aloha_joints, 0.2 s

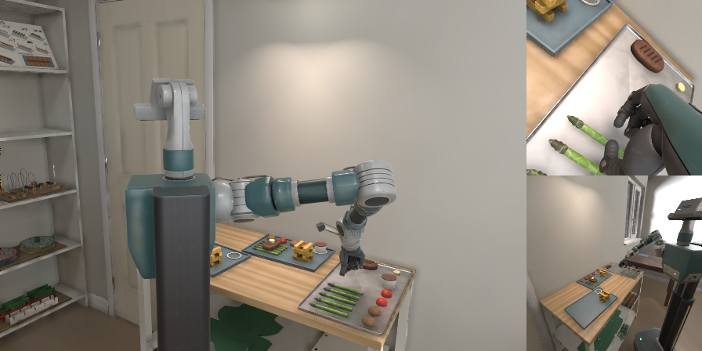R joints 62 121 -102 111 67 -28 49, 224 -571 58, -11 14 -98, 74 -65 -17, 8, tips 17 30 106, 18 64 107, 6 44 74, -10 40 66, -21 39 60. Torso joints 748. Base. Camera -922 28 691, 95 -24 -22, -24 -97 3
[1.078, 2.116, -1.777, 1.941, 1.174, -0.497, 0.850, 0.09, 0.017, 0.030, 0.106, 0.018, 0.064, 0.107, 0.006, 0.044, 0.074, -0.010, 0.040, 0.066, -0.021, 0.039, 0.060, 0.748, 0.000, 0.000, 0.000]

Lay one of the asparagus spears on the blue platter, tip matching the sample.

[1.138, 2.068, -1.890, 1.883, 1.069, -0.476, 0.963, 0.09, 0.017, 0.030, 0.106, 0.018, 0.064, 0.108, 0.006, 0.044, 0.075, -0.010, 0.040, 0.067, -0.021, 0.039, 0.060, 0.750, 0.000, 0.000, 0.000]
